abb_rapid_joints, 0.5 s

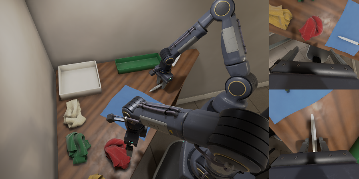R joints 16 40 18 112 -52 41 -25, 424 -210 16, 0 0 -100, 91 -40 0, 36. L joints -20 10 -19 119 -21 53 29, 360 234 161, 0 0 -100, 26 -97 0, 110. Torso joints 461. Base. Camera 223 521 889, 28 -55 -78, -86 -50 4
T_ROB_R: MoveAbsJ [16.2,39.9,18.0,112.3,-52.2,41.0,-24.7], vmax, fine, tool0;
T_ROB_R: g_MoveTo 35.8;
T_ROB_L: MoveAbsJ [-19.9,10.3,-18.9,119.4,-21.0,53.4,29.1], vmax, fine, tool0;
T_ROB_L: g_MoveTo 110.0;
Set_torso [460.6];
Set_base [0.0,0.0,0.0];

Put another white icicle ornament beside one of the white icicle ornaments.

T_ROB_R: MoveAbsJ [16.3,39.9,18.0,112.4,-52.1,41.0,-24.7], vmax, fine, tool0;
T_ROB_R: g_MoveTo 26.2;
Set_base [0.1,0.2,0.0];
